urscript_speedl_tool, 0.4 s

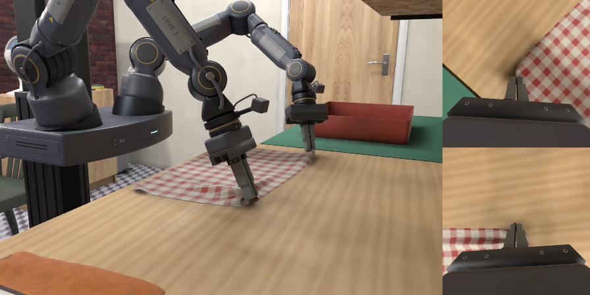R 55 255 734, 37 91 -19, -45 -1 -90, 3. L 251 256 1124, 8 91 -40, -98 0 -19, 2. Base. Camera 281, 0 22 97, 100 0 0

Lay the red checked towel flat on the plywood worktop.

speedl(in_tool([0.015, 0.014, 0.022, 0.01, 0.03, 0.00]), a=5) # right
rq_move(207) # right
speedl(in_tool([-0.002, -0.023, 0.013, 0.01, 0.03, -0.02]), a=5) # left
rq_move(210) # left
set_base([0.000, 0.000, 0.000])
